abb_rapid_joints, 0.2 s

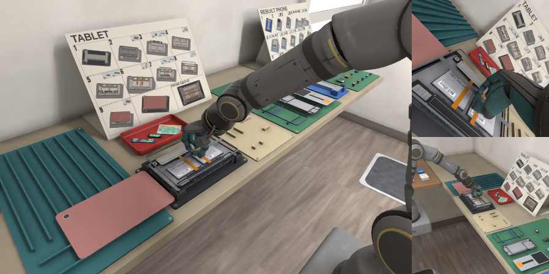R joints 25 14 24 120 -23 11 18, 509 -3 888, 1 0 -100, 100 -1 1, 0, tips 15 31 90, 16 46 91, 6 36 59. Torso joints 492. Base. Camera 123 352 1303, 58 -59 -57, -69 -72 4
MoveAbsJ [24.6,13.9,23.8,119.9,-22.7,10.6,18.4], vmax, fine, tool0;
g_MoveTo 0.0;
Set_thumb [15.0,31.0,89.8];
Set_index [16.0,45.6,91.1];
Set_middle [5.6,36.3,59.2];
Set_torso [492.3];
Set_base [0.0,0.0,0.0];

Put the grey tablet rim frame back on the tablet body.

MoveAbsJ [30.1,16.1,29.4,117.8,-18.5,14.2,12.6], vmax, fine, tool0;
Set_thumb [15.5,34.2,88.4];
Set_index [16.1,43.1,89.7];
Set_middle [5.5,36.3,60.0];
Set_base [0.0,-0.1,0.0];
